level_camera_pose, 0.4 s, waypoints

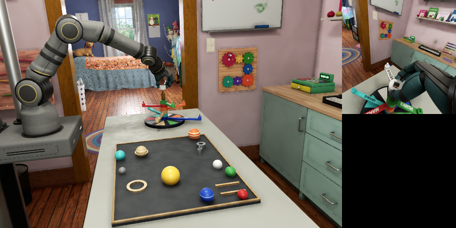R -52 236 1247, -25 85 46, 88 0 48, 27, tips 12 19 104, 17 58 105, 3 59 105. Base. Camera 421, -1 29 96, 100 5 0
R487559562475585546588500548027t500500500i500500500m500500500 B500500500

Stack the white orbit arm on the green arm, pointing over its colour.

R487566562475585546588500548012t501521494i500486496m500491497
